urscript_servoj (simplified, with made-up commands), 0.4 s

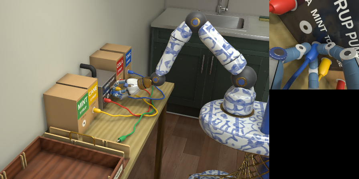R joints 13 42 18 119 10 -44 43, 676 13 55, 89 -2 -46, 21 -87 44, 15, tips 0 -15 146, 11 8 145, -17 7 146. Torso joints 469. Camera 213 1365 838, 23 -85 -47, -96 -27 2
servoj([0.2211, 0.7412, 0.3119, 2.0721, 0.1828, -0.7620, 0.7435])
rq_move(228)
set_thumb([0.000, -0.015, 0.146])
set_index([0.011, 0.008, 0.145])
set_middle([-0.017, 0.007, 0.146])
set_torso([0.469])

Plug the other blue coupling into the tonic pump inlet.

servoj([0.2209, 0.7640, 0.3082, 2.0193, 0.1755, -0.7368, 0.7390])
rq_move(255)
set_thumb([0.000, 0.000, 0.139])
set_index([-0.005, -0.002, 0.135])
set_middle([0.004, -0.002, 0.135])
